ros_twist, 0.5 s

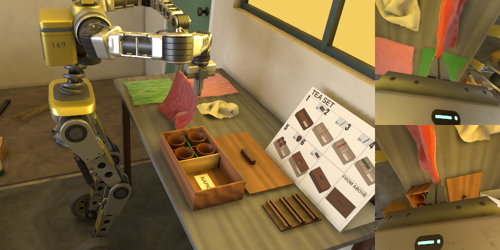R 413 -215 185, 0 0 -100, 100 5 0, 2. L 404 6 185, 0 0 -100, -100 -4 0, 2. Base. Camera -58 -1337 803, 31 79 -53, 94 -32 7

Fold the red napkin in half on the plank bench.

right_twist: {linear: {x: 0.058, y: 0.002, z: -0.072}, angular: {x: 0.00, y: 0.00, z: 0.00}}
right_gripper: {position: 0.000}
left_twist: {linear: {x: 0.057, y: 0.004, z: -0.071}, angular: {x: 0.00, y: 0.00, z: 0.00}}
left_gripper: {position: 0.000}
cmd_vel: {linear: {x: 0.000, y: 0.000}, angular: {z: 0.000}}
